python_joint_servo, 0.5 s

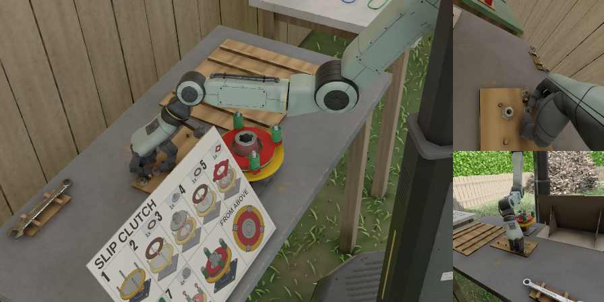R joints -77 28 66 17 -59 -28, 172 675 7, 0 3 -100, -18 98 2, 7, tips 22 37 128, 24 72 131, 8 52 82, -13 48 74. Torso joints 696. Base. Camera -979 540 1149, 72 -3 -69, -11 -99 -6
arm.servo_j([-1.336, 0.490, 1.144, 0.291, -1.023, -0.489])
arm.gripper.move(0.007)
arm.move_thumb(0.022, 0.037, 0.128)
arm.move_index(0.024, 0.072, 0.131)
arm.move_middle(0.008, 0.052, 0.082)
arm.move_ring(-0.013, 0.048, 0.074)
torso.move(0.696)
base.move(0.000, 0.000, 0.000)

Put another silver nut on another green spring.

arm.servo_j([-1.332, 0.480, 1.274, 0.275, -1.141, -0.455])
arm.gripper.move(0.003)
arm.move_thumb(0.022, 0.039, 0.128)
arm.move_index(0.024, 0.069, 0.130)
arm.move_middle(0.008, 0.053, 0.081)
arm.move_ring(-0.013, 0.050, 0.071)
